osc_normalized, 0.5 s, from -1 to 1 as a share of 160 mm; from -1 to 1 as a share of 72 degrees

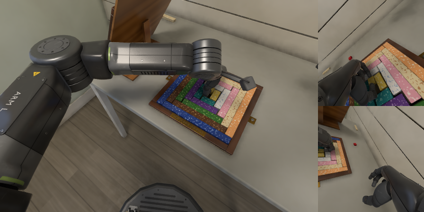R 477 -400 953, 0 0 -100, 99 17 0, 42, tips 15 14 126, 22 82 128, 5 60 118, -10 40 66, -22 39 59. L 511 -130 817, 0 0 -100, -85 53 0, 9, tips 17 -29 107, 18 -62 109, 7 -45 63, -10 -43 56, -22 -41 51. Base. Head 6 47. Camera 159 6 1239, 54 7 -84, 10 -99 -2

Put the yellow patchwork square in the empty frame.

[0.000, 0.000, 0.000, 0.000, 0.000, 0.000, -0.48, -0.001, -0.093, -0.016, -0.026, 0.084, -0.021, 0.008, -0.037, -0.174, 0.000, 0.000, 0.000, 0.000, 0.000, 0.000, 0.000, 0.000, 0.000, 0.000, 0.000, 0.000, 1.00, 0.000, 0.000, 0.000, 0.000, 0.000, 0.000, 0.000, 0.000, 0.000, 0.000, 0.000, 0.000, 0.000, 0.000, 0.000, 0.000, 0.000, 0.000, 0.000, 0.000]
